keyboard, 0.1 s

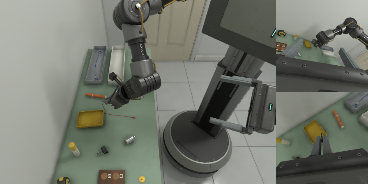R -139 673 515, -65 72 23, 34 0 94, 7. L 217 383 299, -90 15 42, 33 -39 86, 110. Camera 815, 0 76 65, 100 0 0

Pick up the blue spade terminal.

R> d1 r13 s4 x7
